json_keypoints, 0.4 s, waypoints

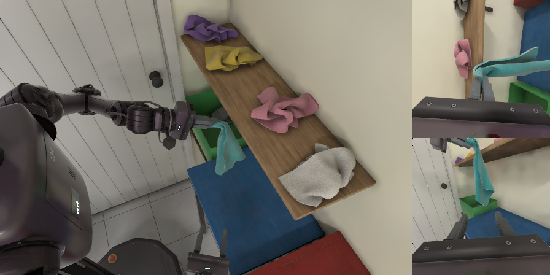R 415 -127 1020, 53 85 -6, 85 -53 0, 56. L 518 104 1213, 92 -16 -35, -35 6 -94, 3. Base. Camera 335 -364 1800, 20 58 -79, 93 -38 -5
{"right": {"points": [352.0, -228.5, 1026.3, 383.0, -106.7, 1019.6, 447.5, -146.9, 1019.5]}, "left": {"points": [407.4, 122.7, 1255.9, 513.9, 104.2, 1202.5, 522.0, 102.9, 1224.2]}, "base": [0.0, 0.0, 0.000]}

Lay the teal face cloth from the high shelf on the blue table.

{"right": {"points": [393.1, -225.0, 1047.3, 401.8, -99.7, 1040.2, 472.5, -127.6, 1040.2]}, "left": {"points": [420.2, 166.3, 1252.2, 507.8, 102.4, 1199.7, 513.6, 98.0, 1218.7]}, "base": [-0.1, -0.1, 0.000]}
